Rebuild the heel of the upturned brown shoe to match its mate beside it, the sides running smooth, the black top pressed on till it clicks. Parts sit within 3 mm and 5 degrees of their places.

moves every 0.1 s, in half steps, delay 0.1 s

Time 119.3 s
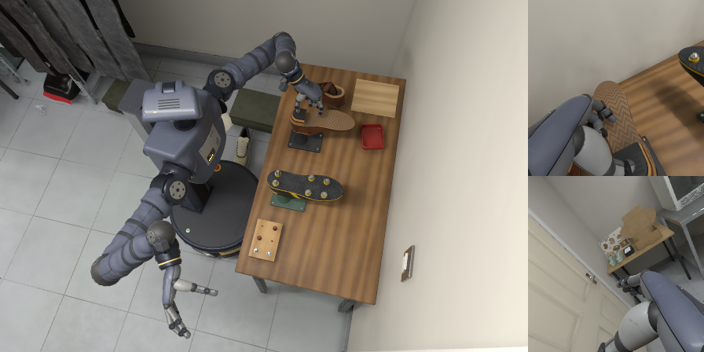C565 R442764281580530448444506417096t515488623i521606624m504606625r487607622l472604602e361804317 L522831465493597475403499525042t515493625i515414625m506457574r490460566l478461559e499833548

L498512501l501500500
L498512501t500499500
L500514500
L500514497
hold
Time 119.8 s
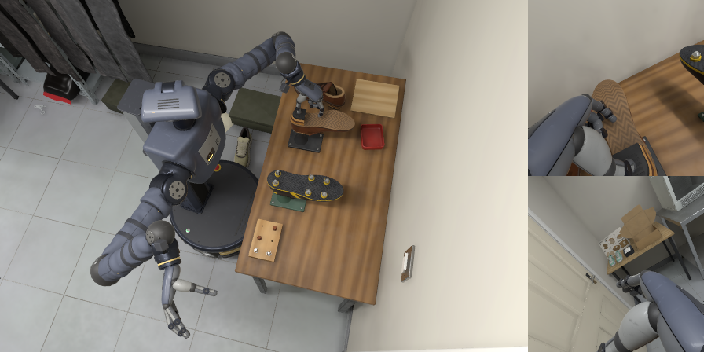C565 R441764281580529448444506417096t515488623i521606624m504606625r487607622l472604602e361804317 L522832465493596475403499525042t516493624i515414625m506457574r490460566l479461560e498833549

L499508498t498499500
L499494498
L489486502
L468486509
L455494512t501500500
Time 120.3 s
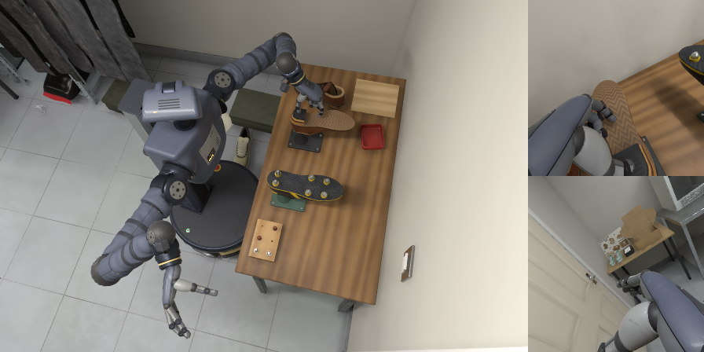C565 R442764281580530448444506417096t515488623i521606624m504606625r487607622l472604602e360804317 L522831465492597475403499525041t514492624i515414625m506457574r490460566l479461560e499833548

L459502511
L472512508
L489522502500502500500
L498522501
L500514500500500500500
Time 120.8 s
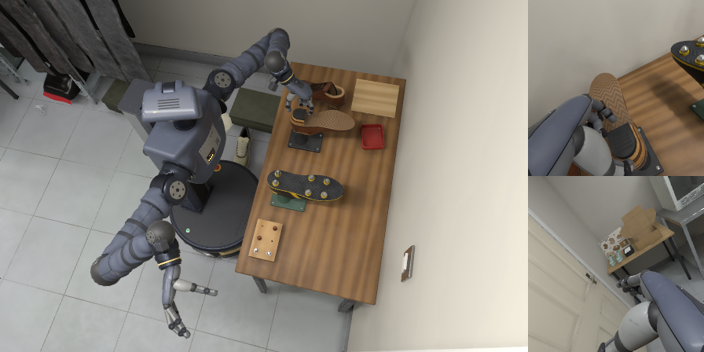C565 R442764281580530448444506417096t515488623i521606624m504606625r487607622l472604602e360804317 L513833467493597475403500526041t515492624i515414625m506457574r490460566l479461560e494832553

L500506500
hold
hold
hold
Lt500495500i500505500
hold
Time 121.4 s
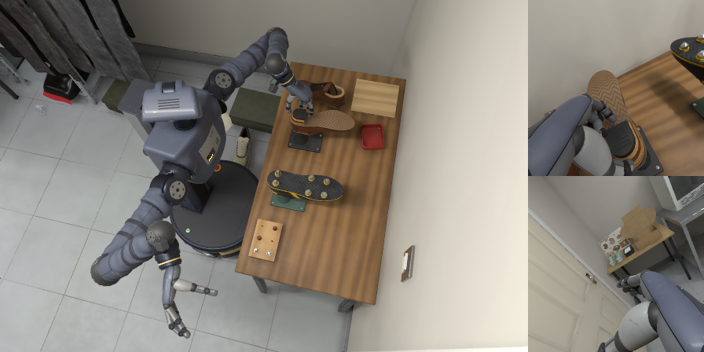C565 R442764281580530448444506417096t515488623i521606624m504606625r487607622l472604602e361804317 L513835467493597475403500526041t515492624i515414625m506457574r490460566l479461560e493832554

Li500505500
Lt500497500i500505500
Lt500497500i500505500
Lt500497500i500505500
Lt500496500i500505500
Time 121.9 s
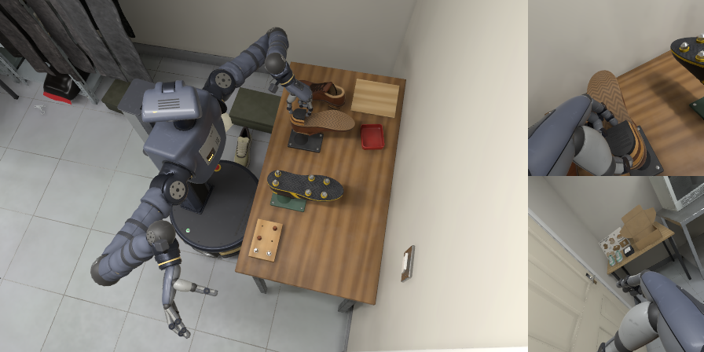C565 R442764281580530448444506417096t515488623i521606624m504606625r487607622l472604602e361804317 L513835467493597475403500526031t515486624i515423625m506457574r490460566l479461560e493832554

Lt500501500i500501500
Lt501496500i501505500m500500499r500499499l500500499
Li501505499m500500497r500499498l500500498
Lt500494499i500506499r500500497l501500497
L500498500t500494499i500506499m500500497r500500497
L500496500m500500497r500500497l501499498
L500494500m500500497r500499498l500499498
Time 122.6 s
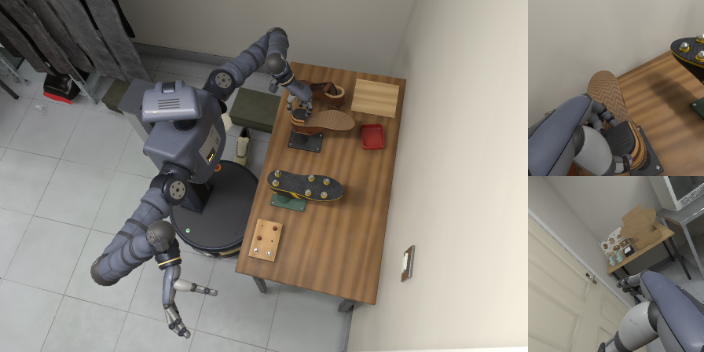C565 R442764281580530448444506417096t515488623i521606624m504606625r487607622l472604602e361804317 L513835467493597475403500526029t515485624i515425625m506457570r490460562l479461557e493832554

Lr500499498
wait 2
Lt500497500i500503500
L498500501t500501500i500501500r500500501
L498498501t500502500i500499500
L500494500t500503500i500497500
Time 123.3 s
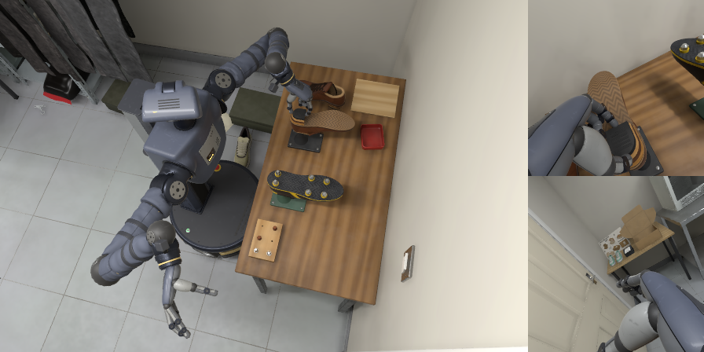C565 R442764281580530448444506417096t515488623i521606624m504606625r487607622l472604602e360804317 L513834467493597475403500526030t515485624i514425626m506457568r490459560l479460555e493832554

L500486500t500504500i500496500
L498478501t500507500i500491500m500500502r500500501l500500501
L498468504t500514500i500484500m500500504r500500502l500500502e507480496
L498458510t500510500m500500505r500501503l500500503e501470504
L493442532i501493500r500501503l500500502e489464512
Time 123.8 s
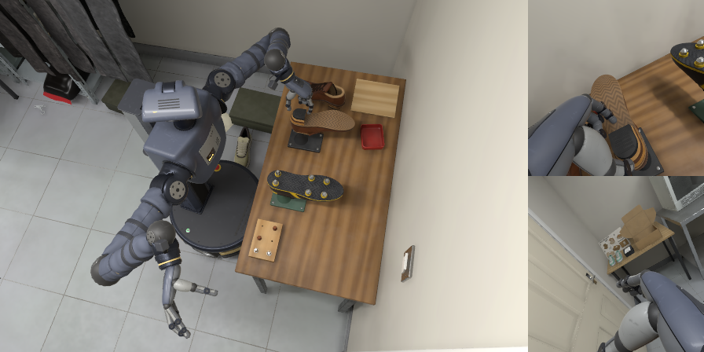C565 R442764281580530448444506417096t515488623i521606624m504606625r487607622l472604602e361804317 L513829468493597475403500526044t515494624i514413626m506457570r490459562l478460556e495830553

L487432556m500500502r500500502l500500502e469462532
L483436575r500500502e443470550
L481450582m500500501e427478556
L482470571l501501501e425486551
L488484553
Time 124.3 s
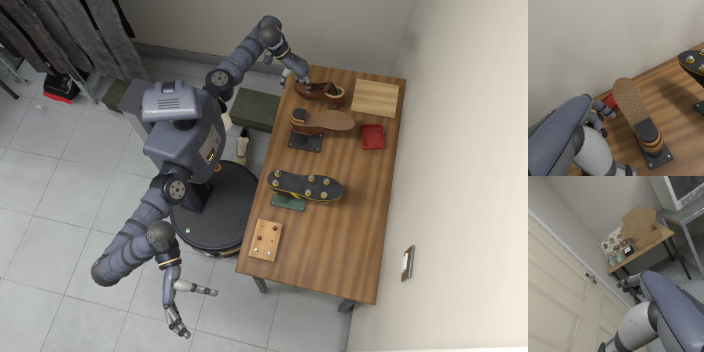C565 R442764281580530448444506417096t515488623i521606624m504606625r487607622l472604602e361804316 L509814483493597475403500525053t515500624i515406626m506457574r490460566l478460559e484821562

L495494528
hold
hold
hold
hold
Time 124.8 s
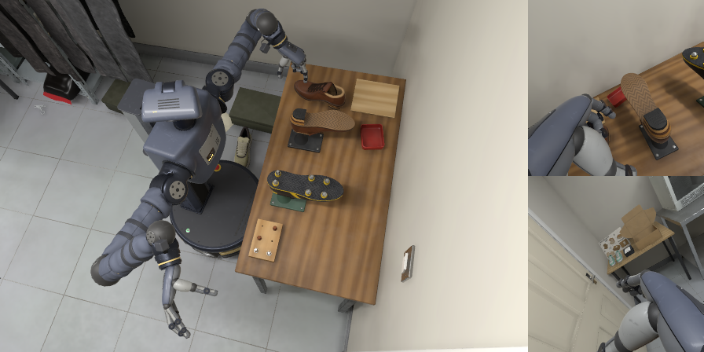C565 R442764281580530448444506417096t515488623i521606624m504606625r487607622l472604602e361804316 L508811490493597475403500526053t515500624i515406626m506457574r490460566l479461560e474819567

hold
hold
hold
hold
hold
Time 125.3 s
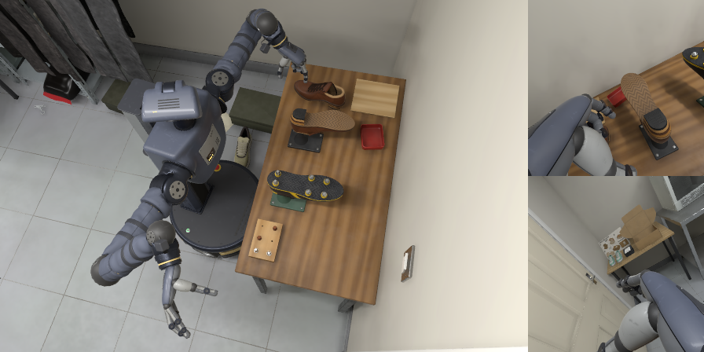C565 R442764281580530448444506417096t515488623i521606624m504606625r487607622l472604602e361804316 L508811490493597475403500526053t515500624i515406626m506457574r490460566l479461560e474819567

hold
hold
hold
hold
hold
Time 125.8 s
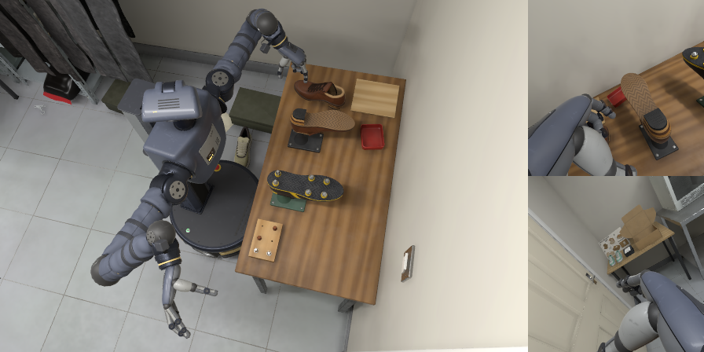C565 R442764281580530448444506417096t515488623i521606624m504606625r487607622l472604602e361804316 L508811490493597475403500526053t515500624i515406626m506457574r490460566l479461560e474819567

done
